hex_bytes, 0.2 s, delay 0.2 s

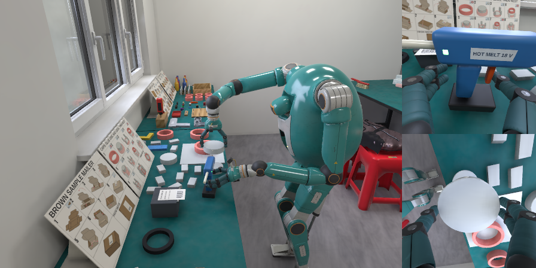R 43 612 1306, -1 100 2, -99 -1 16, 108, tips 0 -64 146, 12 61 146, -12 61 147. L 13 674 1072, -95 26 15, 16 1 99, 79, tips 0 49 145, 12 -47 147, -12 -47 147. Base. Camera 761, -2 39 92, 100 4 0

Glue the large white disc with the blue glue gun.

5888C684B80080A77642D80080080080080080080080080080080080080080080065F8007F4806800800800800800800800800800
